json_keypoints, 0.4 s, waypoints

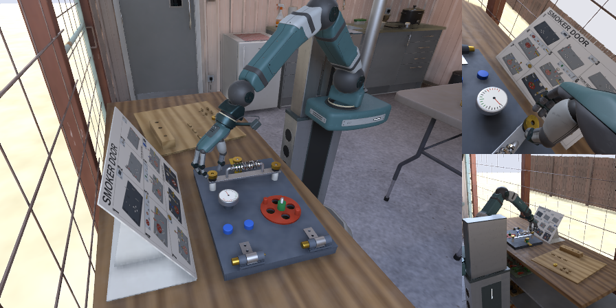R 287 -618 99, 7 1 -100, 23 -97 1, 32, tips 15 23 124, 24 71 125, 7 71 125. Base. Camera 943 -788 581, -80 28 -53, 32 95 1
{"arm": {"points": [279.2, -619.6, 218.9, 281.5, -593.0, 99.0, 293.5, -643.8, 99.3], "thumb": [14.7, 23.5, 124.0], "index": [24.0, 70.7, 125.5], "middle": [6.5, 70.5, 125.0]}, "base": [0.0, 0.0, 0.000]}

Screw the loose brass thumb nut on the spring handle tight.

{"arm": {"points": [288.1, -619.2, 222.8, 279.2, -594.4, 102.8, 296.4, -644.0, 102.8], "thumb": [14.1, 23.5, 124.0], "index": [23.9, 70.8, 125.5], "middle": [6.5, 69.9, 124.9]}}
